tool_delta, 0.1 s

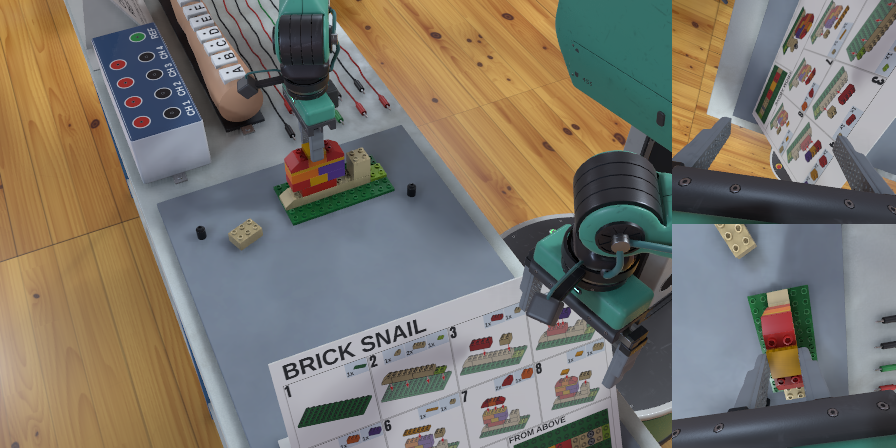R -69 887 949, 1 100 0, -39 1 92, 31. L 226 722 467, -1 100 0, -58 0 81, 110. Base. Camera 1020, -3 75 66, 100 3 0

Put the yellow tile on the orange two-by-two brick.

R500500501500500500518 L501501500500500500500 B500500500
